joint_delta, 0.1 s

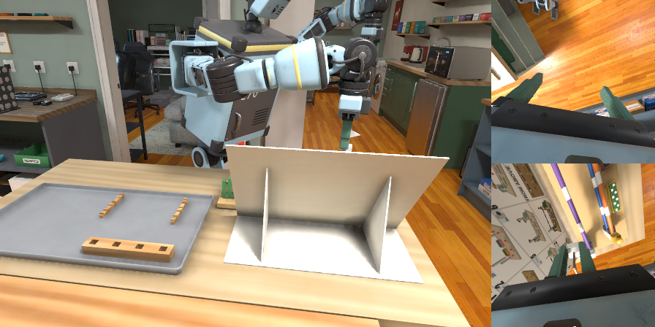R joints 108 30 -75 67 85 -104 12, 599 -242 1082, -1 0 -100, -40 91 1, 22. L joints 19 119 18 109 124 -97 26, 347 430 1230, 0 0 -100, 0 100 0, 110. Torso joints 472. Base. Camera 918 -953 1339, -62 68 -40, 73 68 1

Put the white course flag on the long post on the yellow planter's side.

R514382491340476517376478 L501499500500500500500500
